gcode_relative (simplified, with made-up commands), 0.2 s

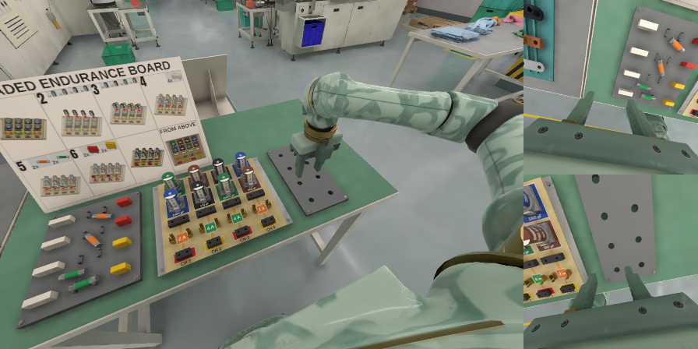R 418 -284 103, 0 0 -100, 0 -100 0, 49. L 415 435 164, 0 0 -100, 1 -100 0, 58. Base. Head -23 50. Camera 143 -30 496, 60 -25 -76, -39 -92 0

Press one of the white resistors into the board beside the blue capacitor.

T1 G91 G1 X-0.1 Y-0.4 Z-0.1
T2 G91 G1 X-0.2 Y-0.4 Z0.2
M100 (base) -7.1 -36.1 0.1
